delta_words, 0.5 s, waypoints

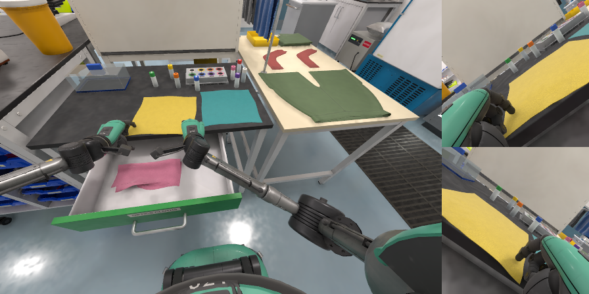R -115 433 395, -14 89 44, -17 -46 87, 51, tips 15 1 124, 15 92 125, 6 44 74, -10 40 66, -22 39 60. L -334 433 390, 3 88 47, 5 47 -88, 51, tips 15 -2 124, 15 -92 125, 6 -43 74, -10 -40 66, -22 -39 59. Base. Head -8 42. Camera 1249, 2 78 62, 100 -2 0

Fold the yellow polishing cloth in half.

R down 8 tipaway 0 close 1t500500500i500500500m500500500r500500500l500500500 L down 8 tipaway 0 close 1t500500500i500500500m500501500r500500500l500500500 B500500500
